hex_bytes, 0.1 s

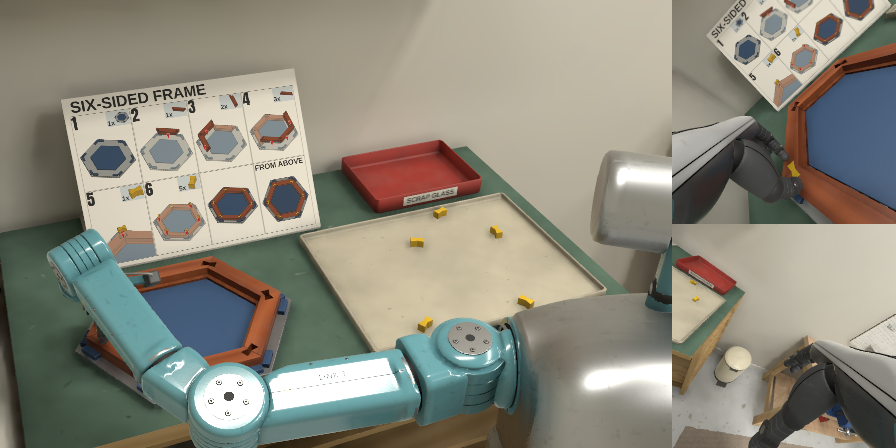R 747 591 1044, 0 100 0, -3 0 100, 96, tips 15 -12 123, 21 106 124, 4 106 125. L -336 842 965, 1 100 -1, 40 -1 -92, 17, tips 15 -26 124, 15 -70 125, 6 -45 63. Base. Camera 891, 1 56 83, 100 -3 0

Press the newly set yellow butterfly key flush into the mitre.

80080080080080080000080080080080080080080080080080881C7E7800800800D23800800800800800800800800800800800800
